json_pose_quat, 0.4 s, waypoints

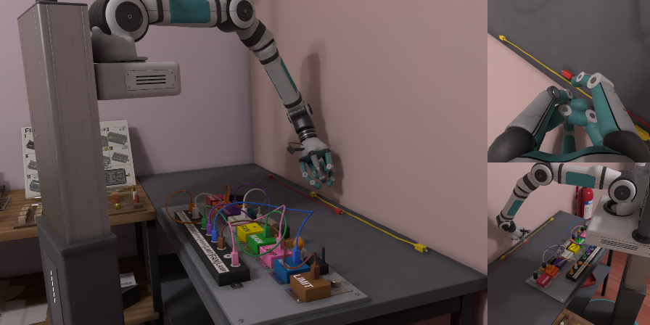R 656 -81 91, -8 -53 -84, 74 54 -41, 21, tips 0 11 131, 20 -7 147, -14 -19 85, -12 17 147, 15 8 111. Base. Camera -326 -1103 445, 54 82 -19, 83 -56 -4
{"arm": {"position": [0.656, -0.081, 0.091], "rotation": [0.078, 0.397, 0.874, -0.270], "gripper": 0.021, "thumb": [0.000, 0.011, 0.131], "index": [0.020, -0.007, 0.147], "middle": [-0.014, -0.019, 0.085], "ring": [-0.012, 0.017, 0.147], "little": [0.015, 0.008, 0.111]}, "base": [0.000, 0.000, 0.000]}

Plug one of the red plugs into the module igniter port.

{"arm": {"position": [0.670, -0.078, 0.069], "rotation": [0.090, 0.394, 0.876, -0.263], "gripper": 0.024, "thumb": [0.000, 0.018, 0.123], "index": [0.019, -0.007, 0.147], "middle": [-0.013, -0.017, 0.093], "ring": [-0.013, 0.017, 0.146], "little": [0.019, 0.006, 0.103]}}
